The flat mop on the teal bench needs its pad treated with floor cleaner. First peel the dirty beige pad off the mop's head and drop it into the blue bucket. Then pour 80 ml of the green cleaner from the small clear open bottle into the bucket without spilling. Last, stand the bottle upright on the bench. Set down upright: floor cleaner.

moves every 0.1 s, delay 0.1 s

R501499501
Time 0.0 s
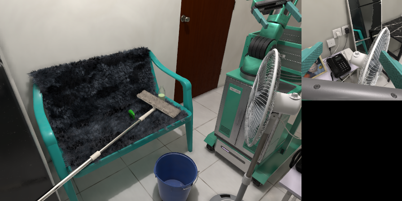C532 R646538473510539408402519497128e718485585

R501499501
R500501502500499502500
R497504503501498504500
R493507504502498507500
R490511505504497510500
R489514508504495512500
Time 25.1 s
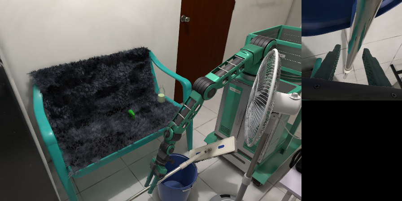C532 R502767433460581457537472411050e583625495

R501498501500499500460
R502498501500500501460
R502498500500500501467
R502498501500500500500
hold
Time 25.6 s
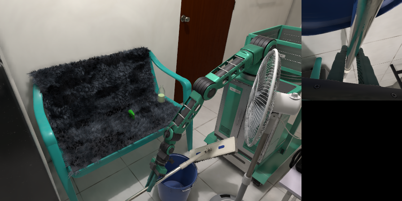C532 R501767433459581457537472412021e583625495

hold
hold
hold
hold
R504497502
R507495503
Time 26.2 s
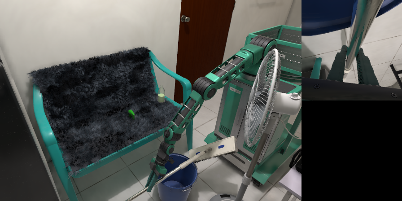C532 R501767433460581457537472412022e583625495

R511491505
R513486506
R513481507
R512477507
R509474505
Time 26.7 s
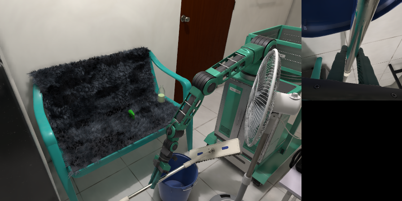C532 R507763436459581457537472412021e581615493

R506471503
R504470502
R503470502
R503477502
R501485502
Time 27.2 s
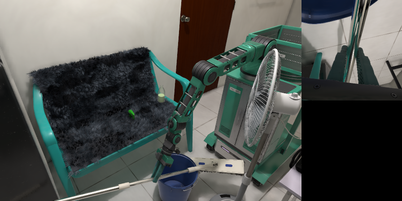C532 R510750438459581457538472412021e578599491

R501492501
hold
hold
R500496501
hold
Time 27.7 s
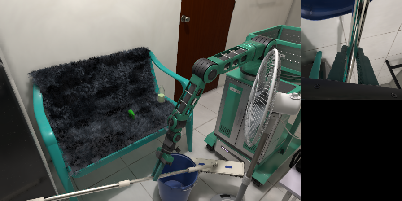C532 R510748438459581457538472412021e578596491

hold
R500497501500502499500
hold
hold
hold
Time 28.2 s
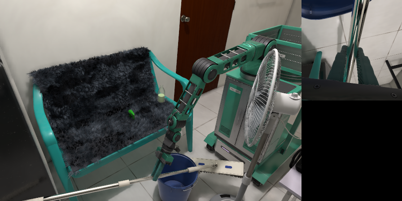C532 R510748438460581457538472412021e578595491

R500500500
R501504499
R501512496
R502517494
R502521492
R502519492
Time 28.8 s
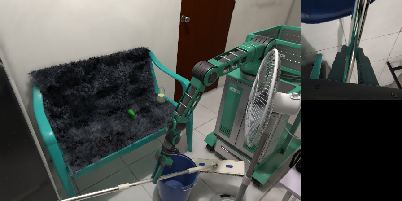C532 R510753436460582458536472411021e579601491

R502517494
R501512498
R501508500
R501505500499499502513
R501502501
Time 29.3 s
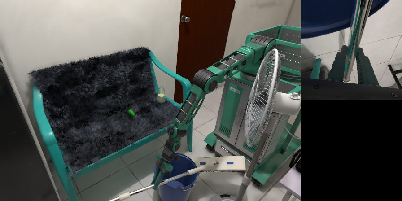C532 R510762433460581458536471411021e581612491

R501502502500499501500
hold
hold
hold
hold
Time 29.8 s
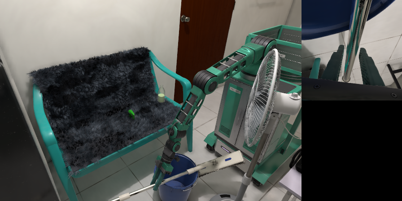C532 R510763434459581457537471412034e581613491

hold
R502499500
hold
hold
hold
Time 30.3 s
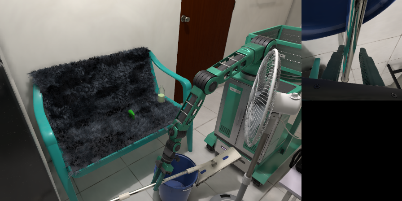C532 R510763434459581457537472412034e581613491

R501493501500500500508
R502488503
R502480505501500501500
R505476507502500502500
R508478506505500504500e507486484
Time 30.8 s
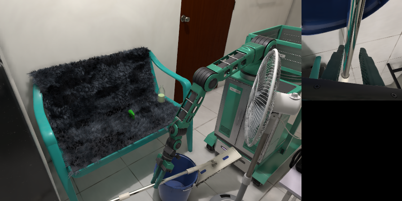C532 R511757435459581458537473411042e580608490

R512487505508499507500
R515494504511499510500
R517497505514499512500
R517498504515500512500
R517498504515500512500
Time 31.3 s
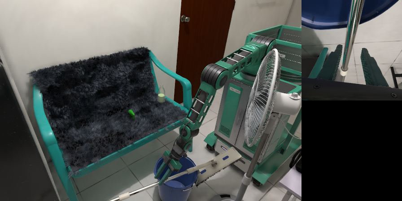C532 R517753437447580471541494409042e587598478

R518498505515500513500
R518498504515499514500
R519498504515499514500
R518498504515500513500
R517498505514500513500
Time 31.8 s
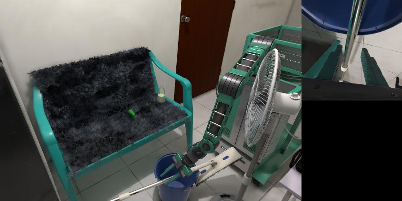C532 R526752439431571489541527413042e603603462

R515499505513500512496
R512503506511500510500
R507507507508500507500
R502512508505500504500
R498515509
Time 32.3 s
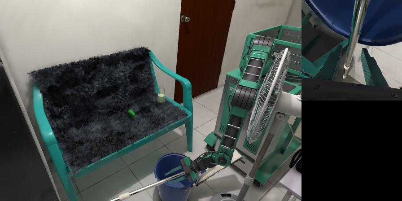C532 R532754442420560501535549420042e618616455

R494515508500500501500
R492513506
R493508503
R494505502500500500462
R497504502
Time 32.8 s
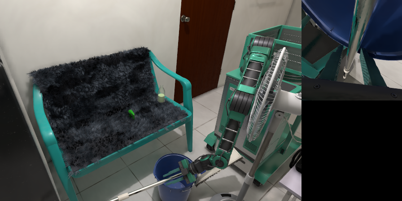C532 R528760444419559502534549420024e619625458

hold
hold
hold
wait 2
R500498501
R501495501
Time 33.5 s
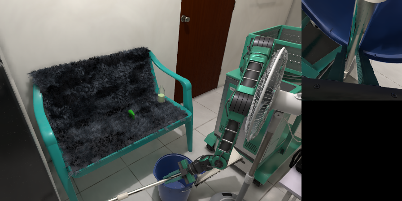C532 R527761444419558502534550420021e619627459

R501490501
R501484500
R500478500
R501477500
R502478501
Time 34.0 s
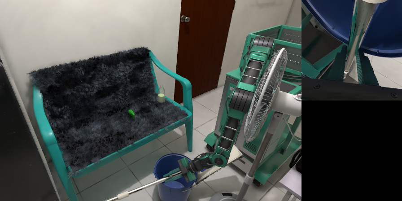C532 R528757445420560502535549420021e618620457

R503480500
R502484501
R501488501
hold
hold
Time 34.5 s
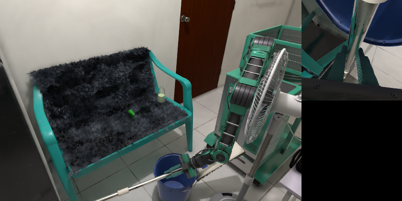C532 R529749445420559502535549420021e617613455

hold
hold
R500495501499500500500
R500492501498499500500
R499488502495499499500
R499485502493499497500
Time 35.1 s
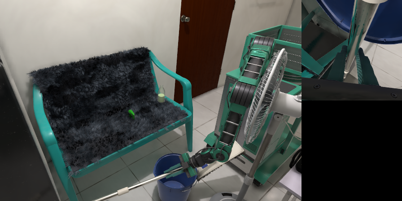C532 R528748445420560500535548420021e616611455

R497482503492500496500
R498482503492500496500
R498481504492499497500
R498480504493499497500
R497475505494499497500
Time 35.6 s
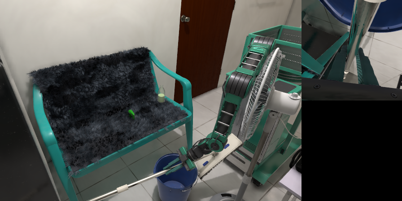C532 R528741446424564490540534415021e609598457

R497471504494498498500
R497468504495497498500
R497468504496497498500
R497467505496498498500
R495467505496498499500
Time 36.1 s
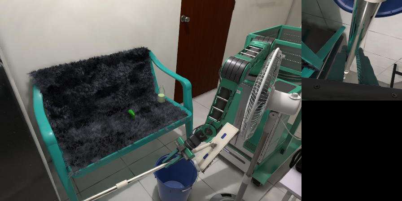C532 R526728448428567479547523415021e603580461

R493469505497498499500
R489469506497497500500
R485469508497496500500
R483471508498496500500
R480471509499496500500
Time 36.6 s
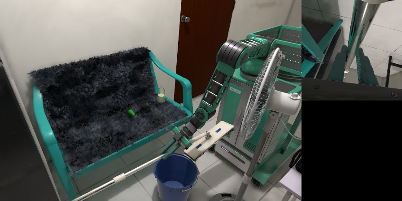C532 R522713450432567471553517417021e599565468

R478472510499496500500
R478472510498496500500
R477471510498496500500
R478471509499496500500
R480473509499496501500
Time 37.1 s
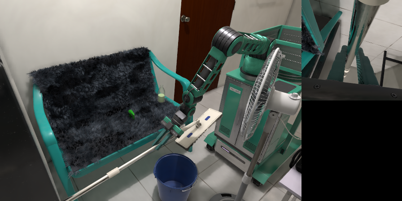C532 R511700455437568463561515422021e593554477

R485479507499497501500
R490485505e494507504
R496491503499500501500e496510499
hold
hold
